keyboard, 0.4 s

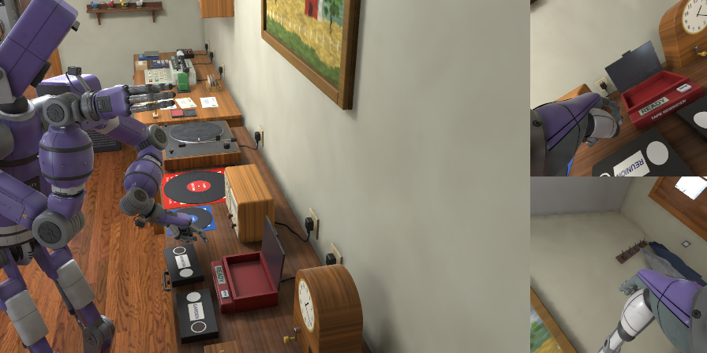R -228 326 1048, 90 1 45, 43 -29 -86, 96, tips 15 -12 123, 21 106 124, 4 106 125, -13 107 122. L -256 923 1320, 22 97 -3, -94 21 -27, 0, tips 33 -78 95, 29 -110 121, 6 -40 64, -10 -37 58. Camera 1024, 0 46 89, 100 1 0

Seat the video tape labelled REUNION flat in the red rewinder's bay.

L> a23 f7 w9 k1 q2 j2
